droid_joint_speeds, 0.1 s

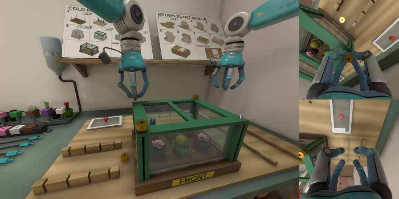R joints 98 77 -100 85 -70 79 -24, 501 -424 1041, 0 0 -100, -68 -73 0, 35, tips 0 -24 123, 24 0 123, 0 24 123, -24 0 123. L joints 115 11 -109 56 -45 73 138, 494 -46 1028, -5 -3 -100, 11 99 -4, 17, tips 0 13 122, 15 0 123, 0 -17 123, -15 0 123. Torso joints 470. Base. Camera 168 -21 1109, 93 -22 -29, -23 -97 0

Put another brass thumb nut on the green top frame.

[0.00, -0.01, 0.00, -0.01, 0.00, 0.00, 0.00, 0.73, 0.000, 0.000, 0.000, 0.000, 0.000, 0.000, 0.000, 0.000, 0.000, 0.000, 0.000, 0.000, -0.03, -0.03, -0.01, 0.00, -0.01, -0.04, 0.02, 0.98, 0.000, 0.000, 0.000, 0.000, 0.000, 0.000, 0.000, 0.000, 0.000, 0.000, 0.000, 0.000, 0.000, 0.000, 0.000, 0.00]
